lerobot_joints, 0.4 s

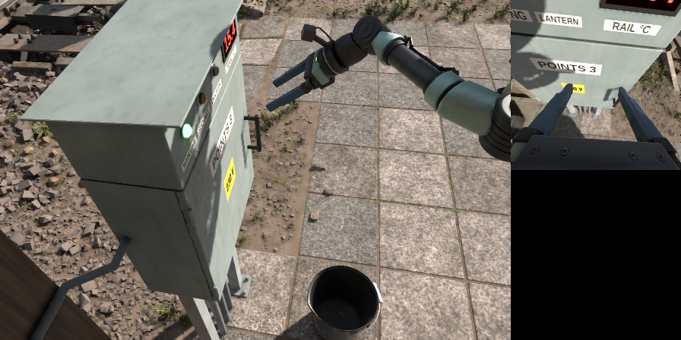R joints -31 86 88 127 -44 -64 119, 468 -308 1250, 56 -55 -62, -70 -72 0, 80. Torso joints 779. Camera 871 288 1791, -32 -59 -74, -83 55 -7
{"j1.pos": -30.6, "j2.pos": 86.3, "j3.pos": 88.0, "j4.pos": 126.8, "j5.pos": -44.5, "j6.pos": -63.7, "j7.pos": 119.0, "grip.pos": 100, "t1.pos": 779.0}

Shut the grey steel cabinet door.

{"done": true}
